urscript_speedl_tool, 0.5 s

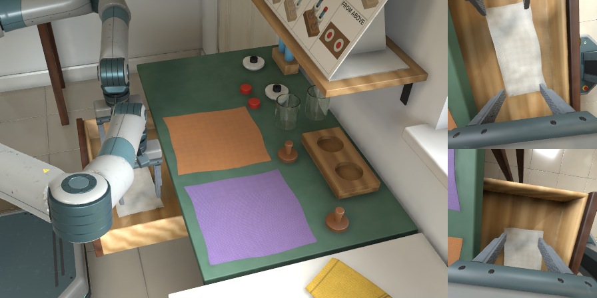R -209 982 933, 0 100 0, -96 0 -28, 86. L -277 983 1125, -1 100 0, -96 0 -29, 94. Base. Camera 1720, 1 66 75, 100 -1 0

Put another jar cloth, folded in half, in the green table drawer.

speedl(in_tool([0.002, -0.026, -0.124, 0.01, -0.01, 0.00]), a=5) # right
rq_move(134) # right
speedl(in_tool([0.000, -0.038, -0.123, 0.00, 0.01, 0.02]), a=5) # left
rq_move(134) # left
set_base([0.000, 0.000, 0.000])
